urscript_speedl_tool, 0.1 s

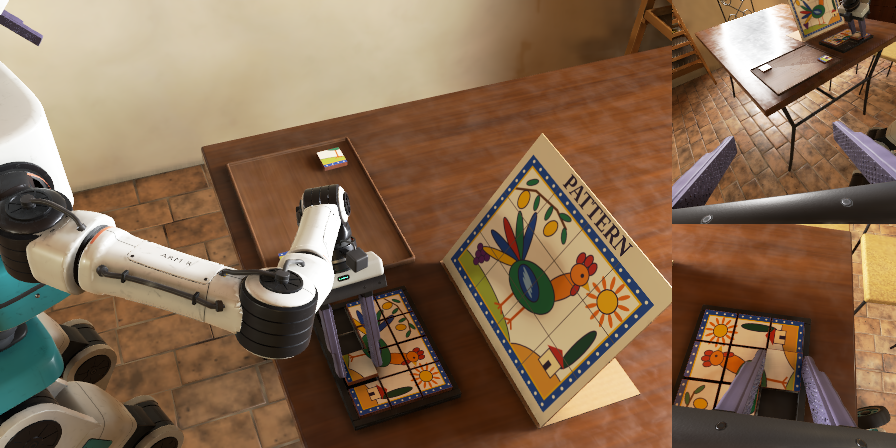R 38 1019 677, 20 85 -49, -94 3 -33, 49. L -597 828 1228, 82 55 -14, -18 2 -98, 128. Camera 1066, 0 72 69, 100 0 0

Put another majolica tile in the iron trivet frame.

speedl(in_tool([-0.014, -0.002, 0.023, 0.02, -0.01, 0.06]), a=5) # right
rq_move(175) # right
speedl(in_tool([0.000, 0.000, 0.000, 0.00, 0.00, 0.00]), a=5) # left
rq_move(0) # left
